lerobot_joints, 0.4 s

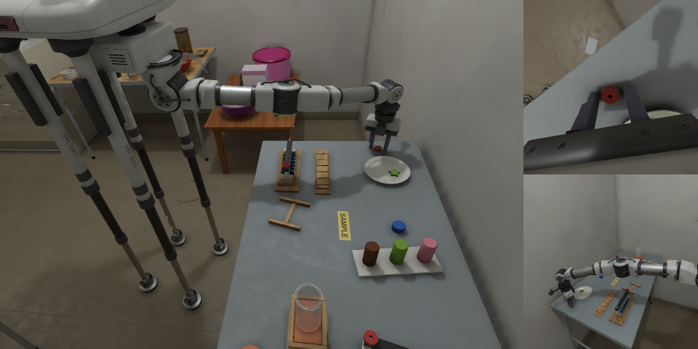R joints -7 86 -100 33 -84 82 -40, 885 277 16, -1 -1 -100, 99 -17 -1, 40. Torso joints 622. Base. Camera 853 -748 736, -31 69 -65, 94 34 -9
{"j1.pos": -6.8, "j2.pos": 86.0, "j3.pos": -100.0, "j4.pos": 33.3, "j5.pos": -83.8, "j6.pos": 82.1, "j7.pos": -40.4, "grip.pos": 36, "t1.pos": 621.9, "forward.pos": 0.0, "left.pos": 0.0, "turn_left.pos": 0.0}

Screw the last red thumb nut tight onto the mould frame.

{"j1.pos": -6.8, "j2.pos": 85.9, "j3.pos": -100.0, "j4.pos": 33.5, "j5.pos": -83.9, "j6.pos": 82.0, "j7.pos": -40.2, "grip.pos": 0, "t1.pos": 621.9, "forward.pos": -0.1, "left.pos": -0.1, "turn_left.pos": 0.0}
